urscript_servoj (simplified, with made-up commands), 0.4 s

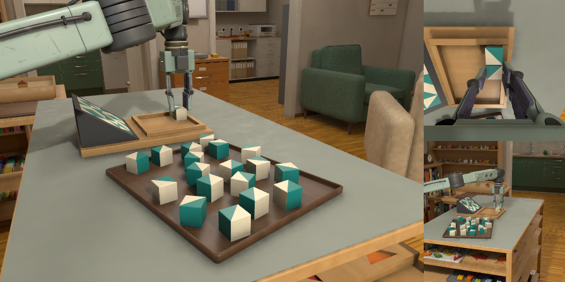R joints -1 105 -95 62 -74 93 -27, 767 345 65, 0 0 -100, 100 -1 0, 33. Torso joints 578. Base. Camera 472 -538 272, 38 86 -33, 91 -41 -2
servoj([-0.0175, 1.8297, -1.6599, 1.0865, -1.2994, 1.6158, -0.4663])
rq_move(185)
set_torso([0.578])
set_base([0.000, 0.000, 0.0000])

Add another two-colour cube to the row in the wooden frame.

servoj([-0.0168, 1.8353, -1.6562, 1.0859, -1.2965, 1.6206, -0.4671])
rq_move(156)
set_base([0.000, 0.000, -0.0001])
